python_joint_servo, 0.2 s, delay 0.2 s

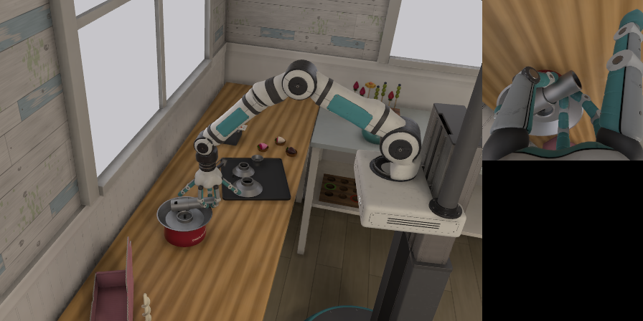R joints 8 59 79 -1 45 -106, 660 -86 898, -7 -1 -100, -16 99 0, 30, tips 0 -25 146, 109 -35 133, 10 19 145, -11 19 145, -110 -36 132. Torso joints 813. Base. Camera 418 1352 2004, 8 -84 -53, -99 -12 5
arm.servo_j([0.136, 1.032, 1.385, -0.023, 0.788, -1.849])
arm.gripper.move(0.030)
arm.move_thumb(0.000, -0.025, 0.146)
arm.move_index(0.109, -0.035, 0.133)
arm.move_middle(0.010, 0.019, 0.145)
arm.move_ring(-0.011, 0.019, 0.145)
arm.move_little(-0.110, -0.036, 0.132)
torso.move(0.813)
base.move(0.000, 0.000, 0.000)

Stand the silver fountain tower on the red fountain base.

arm.servo_j([0.137, 1.013, 1.394, -0.023, 0.798, -1.850])
arm.gripper.move(0.013)
arm.move_thumb(0.000, 0.004, 0.127)
arm.move_index(0.100, -0.032, 0.140)
arm.move_middle(0.001, -0.005, 0.131)
arm.move_ring(-0.004, -0.002, 0.133)
arm.move_little(-0.100, -0.033, 0.140)
